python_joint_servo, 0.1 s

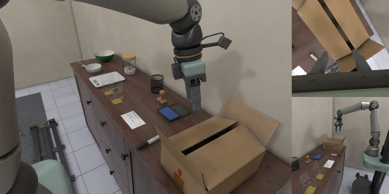R joints -7 8 -9 100 -11 65 32, 509 -48 1093, 11 -19 -98, -51 -86 11, 57. Torso joints 467. Camera 176 -334 1363, 45 73 -52, 85 -53 -1
arm.servo_j([-0.123, 0.143, -0.152, 1.750, -0.184, 1.140, 0.567])
arm.gripper.move(0.057)
torso.move(0.467)

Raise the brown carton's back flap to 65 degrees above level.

arm.servo_j([-0.107, 0.156, -0.148, 1.771, -0.223, 1.047, 0.433])
arm.gripper.move(0.052)
